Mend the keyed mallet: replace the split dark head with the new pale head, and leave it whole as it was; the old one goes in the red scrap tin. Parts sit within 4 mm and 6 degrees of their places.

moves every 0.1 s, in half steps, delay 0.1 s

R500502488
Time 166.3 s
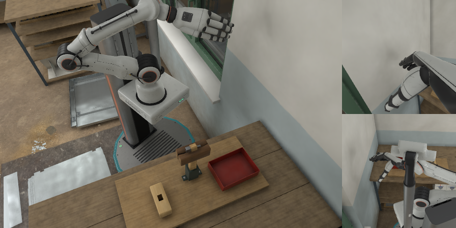C551 R543649491564562545571475434137t521485675i530648677m506649678r482650673l460647646e382663459

R500506488
R500516488e511494488
R500528488e510508490
R500540490e511518488
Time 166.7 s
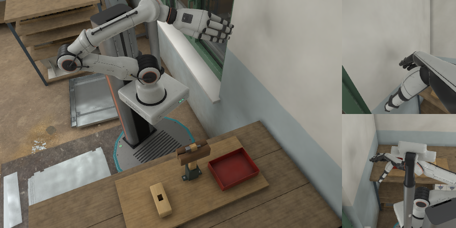C551 R543652491564562545571475434137t521485675i530648677m506649678r482650673l460647646e382666459

R500548490e509524487
R498552487e508528489
R498548487e510526490
R500544490e511522488
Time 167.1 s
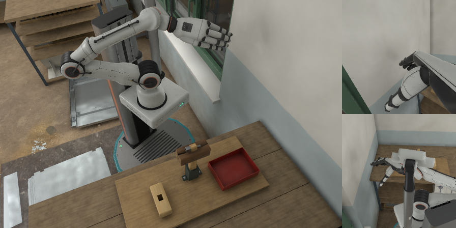C551 R543662491564562545571475434137t521485675i530648677m506649678r482650673l460647646e382676458

R500542490e511520488
R500542490e510520490
R500538490e512520490
R500542490e512522490
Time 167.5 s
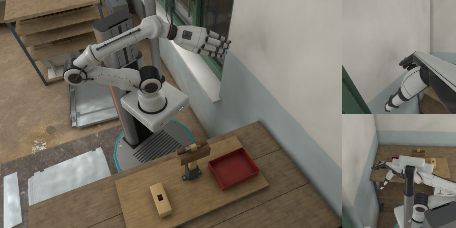C551 R543671491564562545571475434137t521485675i530648677m506649678r482650673l460647646e382684458

R500546490e510524490
R500546490e510524490
R500542490e510524490
R500544490e510524492
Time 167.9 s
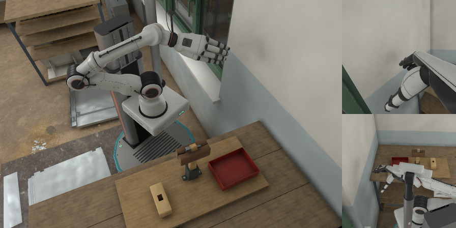C551 R543680491564562545571475434137t521485675i530648677m506649678r482650673l460647646e382693458

R500540490e510522492
R500528490e512514490
R500514490
hold
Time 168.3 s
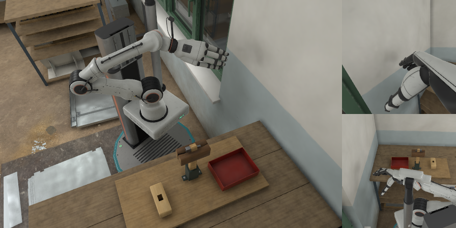C551 R543686491564562545571475434137t521485675i530648677m506649678r482650673l460647646e383700457

hold
hold
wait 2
Ri498500500m500486500r500495501
Ri495500500m500451489r500467498l501482507
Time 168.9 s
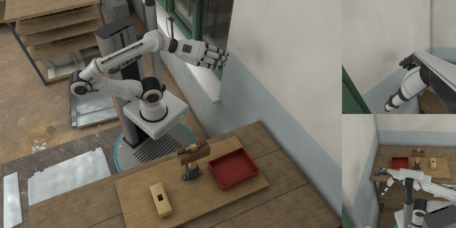C551 R543686491564562545571475434137t521485675i530648677m506648678r482650673l460647646e383700457

Ri493500499m502424457r502420471l506440504
Ri494500499m503437437r503420436l510414471
Rm503470451r502454432l507436436
R500502490m501493478r501489462l502476443
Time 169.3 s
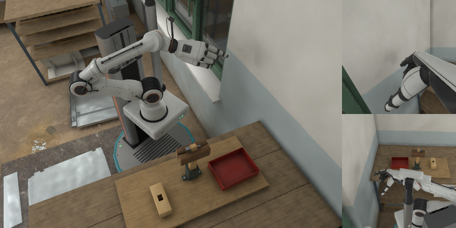C551 R543686491564562545571475434101t521484675i522648676m508565622r484559622l469563631e383700457

Rm500498491r501499489l500501471
Rm500500493r501500497l500502493
Rr501500497l501500497
Rr500501494l501500498
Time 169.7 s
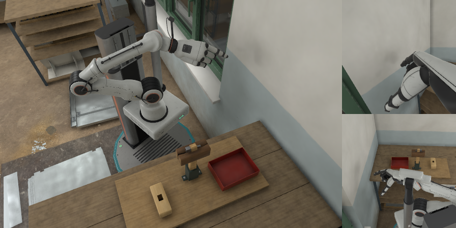C551 R543686491564562545571475434100t521484675i521648676m508562606r486556599l469555587e383700457

hold
Rt500503501i500490502
R506500489495500507500t500508501i500485502
R517496487487500514500t500511501i500483501
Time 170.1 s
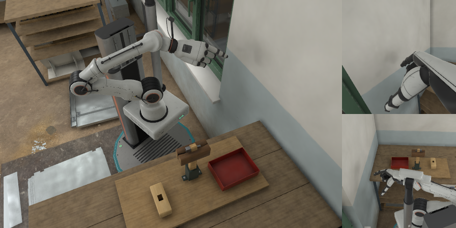C551 R543686491564563545571475434095t522486676i521641677m508562605r486557594l470556585e384698457

R525492485480498520500t500512500i500487500
R530490483477500524500t500512500i500488500
R532488480475502526500t500512500i500487500
R535486476475502526500t500513500i500487500
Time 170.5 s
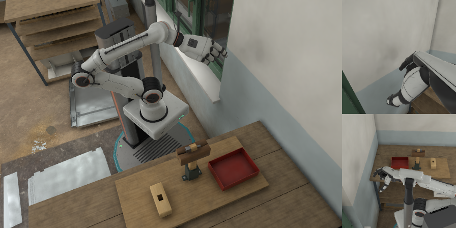C551 R548685489552578534575477438068t522503677i521622678m508562605r486557594l470556585e394681458

R534486474477504526500t500512500i500488500
R535484468477506526500t500511500i500488500
R534484462478508528500t500511500i500489500
R534484454482510529500t500510500i500495500
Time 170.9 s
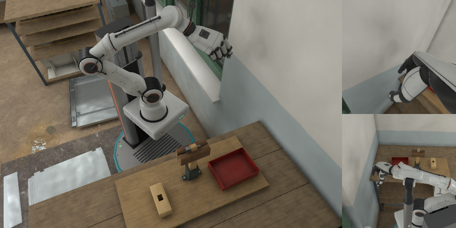C551 R554682483536592517577481440045t522518677i522606678m508562605r486557594l470556585e409664463

R528484442486512530500t500510500i500496500
R521484433488514530500t500499500i500499500
R513486421494518529500t500507499i500489498m500500499r500500498l500500498
R503486409500520531500t500502500i500498500m500500501r500501500l501500500
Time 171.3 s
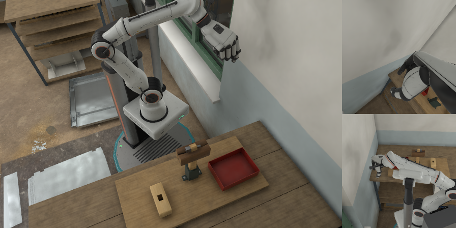C551 R559678470515599506575493434035t522526677i522601678m508562605r486557594l470556585e425653473

R489486398509518526500t500505500r500500501
R478488394514518521500t500505500i500498500m500500501r500500501
R469488396517518516500t501516497i501485496m500500496r500500496l500500497
R464490401518516510500t500501500i499502500m501500500r499500500l499500500
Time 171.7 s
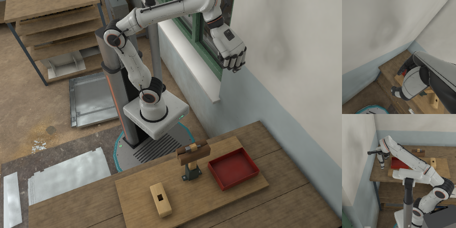C551 R557675452499599512566509426027t522532676i522598678m509562605r486557594l470556585e436649481

R460490404518514501500m500500502r500500501l500500501
R455492408519512498500
R453492407516512493500
R453494407514512489500
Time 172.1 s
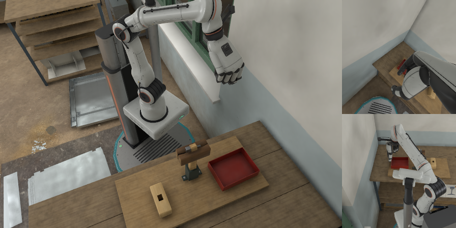C551 R548672430500595530557524422026t521533676i521600678m509562606r486557594l470556585e448647488

R451496409513510484500
R447498406510510482500
R445500406506512481500
R443504405504512478500
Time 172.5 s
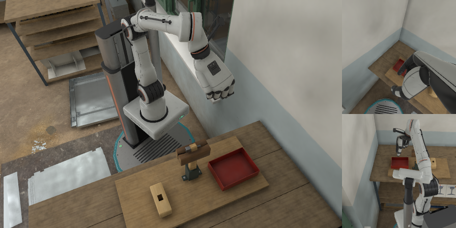C551 R539670411515591539555525420027t521533676i521600678m509562606r486557594l470556585e456646489

R441508407502512478500
R440512411500514478500
R438514412498516479500
R435518414496516479500
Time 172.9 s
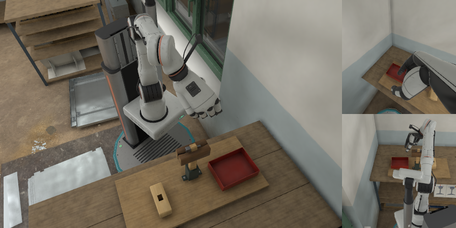C551 R528671391534586538551518416027t521533676i521600678m509562606r486557594l470556585e461645485

R434520418496516481500
R432524420496516481500
R431526423496516481500
R429530427495518483500
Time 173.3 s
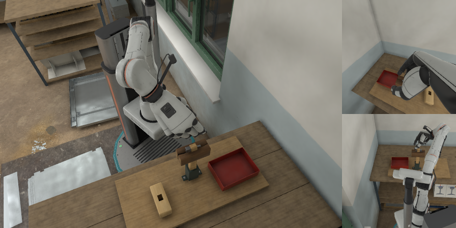C551 R514674372551580532543508410027t521533676i521600678m509562606r486557594l470556585e463644478

R433532436495518485500
R443528448496516487500
R458524463498512491500
R481514482
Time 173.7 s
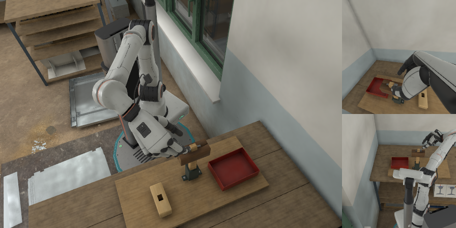C551 R502680359563574523533501406027t521533676i521600678m509562606r486557594l470556585e462644473

hold
hold
R498502500
hold
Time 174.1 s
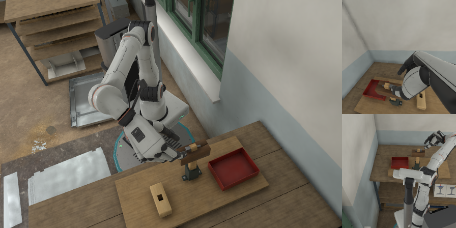C551 R501681357563574522532501405027t521533676i521600678m509562606r486557594l470556585e462644473

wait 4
R498504498
R496504497
hold
hold
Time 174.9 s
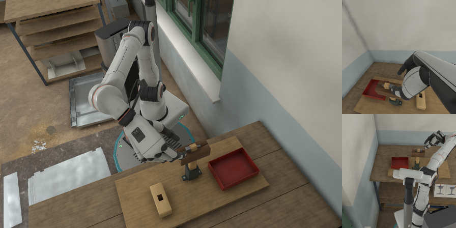C551 R500681357563574522532501405027t521533676i521600678m509562606r486557594l470556585e462644473

hold
R505518507500502500500
R511534514498504500500
R519542518498504500500
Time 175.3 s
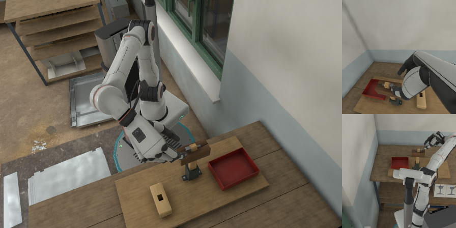C551 R502684359564574521531500405027t521533676i521600678m509562606r486557594l470556585e463644476

R519542516500504500500
R520536510
R517526505500502500500
R508514502
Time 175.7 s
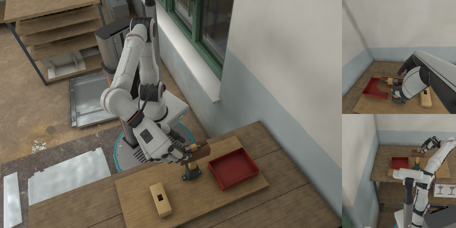C551 R507691361564574519529500404027t521533676i521600678m509562606r486557594l470556585e464644480

R502506500
hold
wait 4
Rt500505500i500496500
hold
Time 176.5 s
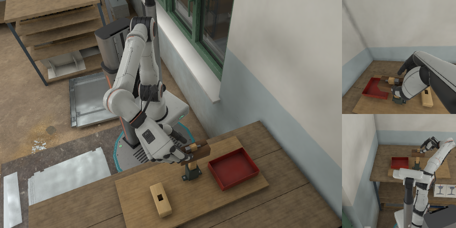C551 R507692362564574519528500404027t521533676i521600678m509562606r486557594l470556585e464644481

Rt500505500i500496500
R498502500t500504500i500496500
Ri500496500
Rt500503500i500495500
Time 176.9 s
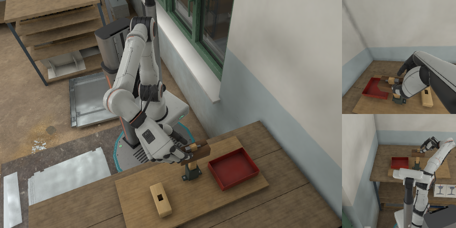C551 R507692362564574519528500404018t522540676i522595678m509561606r486557594l470556585e464644481

Rt500503500i500495500
Rt500504500i500495500
Ri500495500
Rt499503500i500495500
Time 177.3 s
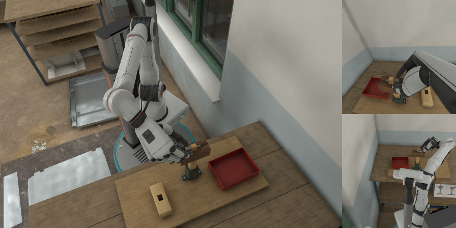C551 R507692362564574519528500404011t522544676i522589678m509561606r486557594l470556585e464644481

Rt499504500i500495500
Ri500495500
Rt500504500i500495500
Rt500504500i500494500
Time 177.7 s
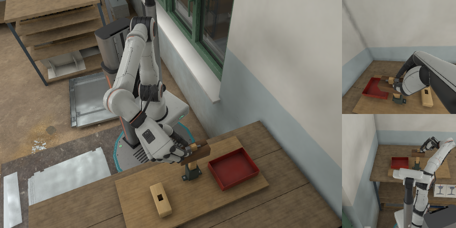C551 R507692362564574519528500404003t521548676i522583678m509562606r486557594l470556585e464644481

R491502496t500504500i500499500
R483502493t500503499i501495498m500500499
R476502489t501508497i502490496m500500496r500501497l500500497
R472502488t501513495i502485494m500499495r500500496l501500496
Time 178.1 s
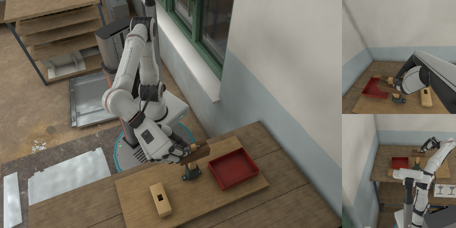C551 R505692361564574519528500404001t521549677i523581678m509562605r486557594l470556585e463644479

R464502487t501515495i502486495m500500495r500500496l501501496
R460502484m500500495r500500496l501501496
R464500485t502515496m500500496r500500496
R472500488m500500496r500501496l500501497
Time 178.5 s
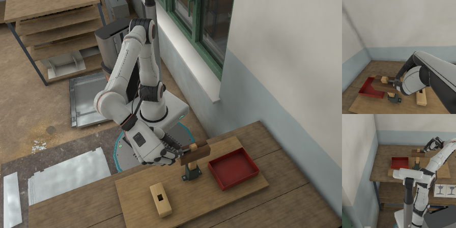C551 R498692358564574519528500404000t521549676i523579678m509562599r486557588l470557579e463644475

R483502493m500500496r500501496l500501497
R493502497m500500496r499501496l500501497
Rm500500496r499501496l500501497
R496502499m500500496l500501497
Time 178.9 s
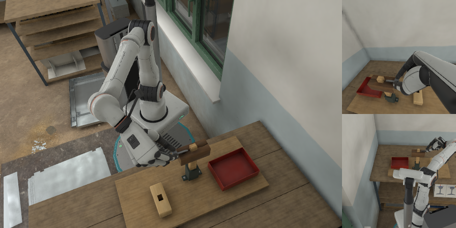C551 R495692357564574519528500404000t521550676i523579678m509562594r486558583l470558575e463644474

Rm500501496r500502498l500501498
hold
hold
R492498521m500501499r499502499
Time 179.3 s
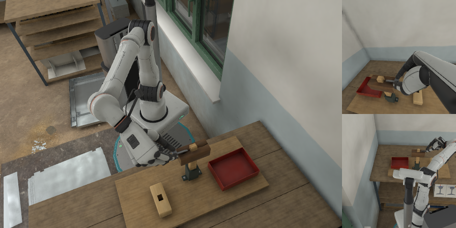C551 R495692357564574519528500404000t521550676i523579678m509563589r486560580l469559573e463644474

R485498544
R477512565
R475536575
R479566565
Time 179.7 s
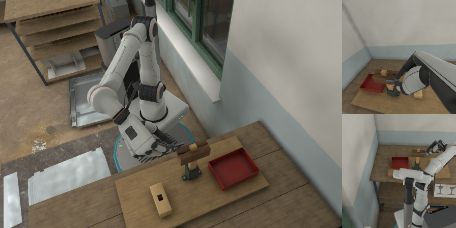C551 R491694370565574518528499404001t521550676i523579678m509564589r485561580l469559572e466645486

R487592546
R493608525
R496612511
R500612502
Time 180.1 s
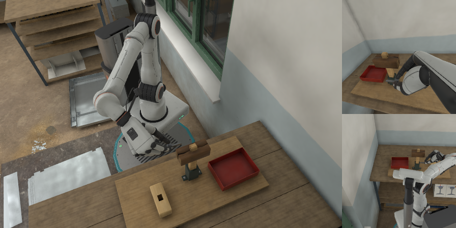C551 R489715377565574519528499404001t521550676i523579678m509564589r485561580l469559572e467645487

R500612498
R501608496
R501604496
R500588498
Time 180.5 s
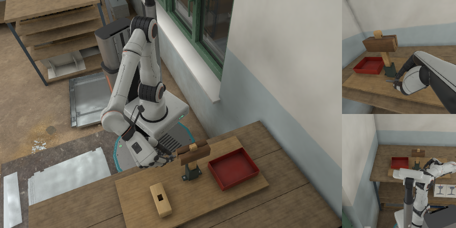C551 R490738377565574520529500404001t521550676i523579678m509564589r485561580l469559572e464644478

R500568498
R498546498
R498532498
R498516500
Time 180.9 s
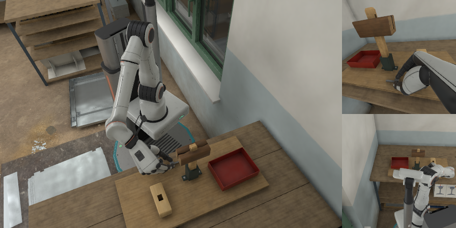C551 R490749376565574519529500404001t521550676i523579678m509564589r485561580l469559572e461645471

hold
hold
hold
Rt501507498i501493498
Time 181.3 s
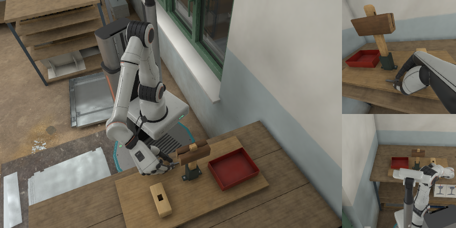C551 R490749376564574519528500404001t522550676i523580678m509564589r485561580l469559572e461644471

Rt499500500i500499500
Rt500499500i500501500
Rt500498500i500501500
R498504498t500498500i500502500
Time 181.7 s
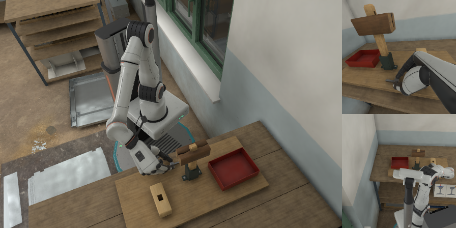C551 R490750377564574519528500404004t522548677i523581678m509564589r485561580l469559572e461645472

R496500497t500498500i500503500
R489490496t500492500i499510500m500498506r500497504l501498503
R481478494t500487500i499515500m500499505r500498504l501497505
R473460491t500488500i499514500m500499510r500498509l501497508
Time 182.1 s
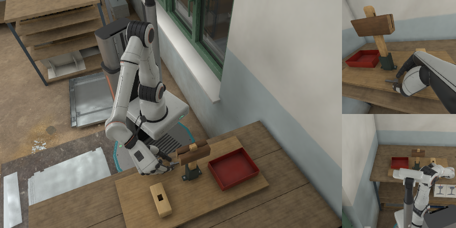C551 R489748376564574519528500404012t522542677i522588678m509563593r485559582l469558574e461645472

R471444490m500500506r500500506
R473436491m500501505r500500505l500500504
R477436493m500500503r500500503l501500503
R481446494m500500503r500500503
